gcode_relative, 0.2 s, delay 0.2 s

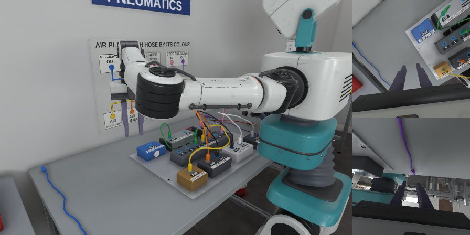R 189 -260 54, -84 20 -50, -23 -97 0, 36. L 418 421 171, 0 0 -100, -46 -89 0, 36. Base. Camera -167 799 462, 67 -66 -33, -70 -71 1

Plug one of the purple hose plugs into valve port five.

T1 G91 G1 X0.1 Y-0.1 Z-0.5
